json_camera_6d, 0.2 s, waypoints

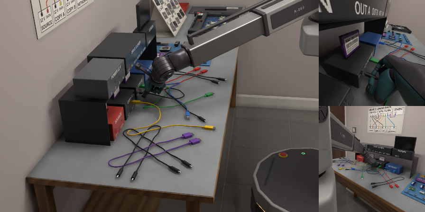R -63 -41 1747, -44 76 47, 22 -42 88, 0, tips 18 38 103, 19 58 103, 7 32 70, -8 28 64, -17 31 56. Base. Camera 777, -4 -89 -46
{"arm": {"position": [-0.063, -0.041, 1.747], "rotation": [-0.869, -0.495, -0.015, 0.221, -0.415, 0.882], "gripper": 0.000, "thumb": [0.018, 0.038, 0.103], "index": [0.019, 0.058, 0.103], "middle": [0.007, 0.032, 0.070], "ring": [-0.008, 0.028, 0.064], "little": [-0.017, 0.031, 0.056]}, "base": [0.000, 0.000, 0.000]}

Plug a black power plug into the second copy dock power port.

{"arm": {"position": [-0.069, -0.043, 1.748], "rotation": [-0.869, -0.495, -0.017, 0.219, -0.416, 0.883], "gripper": 0.000, "thumb": [0.020, 0.056, 0.091], "index": [0.023, 0.042, 0.091], "middle": [0.007, 0.033, 0.070], "ring": [-0.008, 0.028, 0.063], "little": [-0.017, 0.031, 0.057]}, "base": [0.000, 0.000, 0.000]}
